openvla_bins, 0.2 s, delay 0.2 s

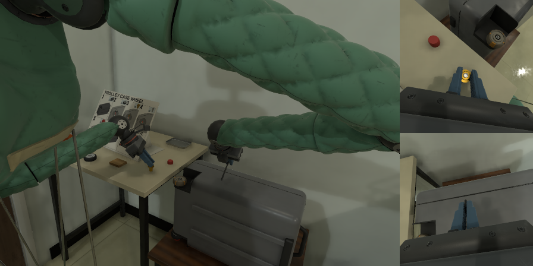R 117 112 970, 24 53 81, 89 22 -40, 4. L -214 129 1075, 57 76 30, 3 35 -94, 18. Base. Camera 559, 7 -93 -35

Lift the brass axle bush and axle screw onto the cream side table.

128 128 128 128 128 128 1 128 129 128 128 128 128 0 128 128 128
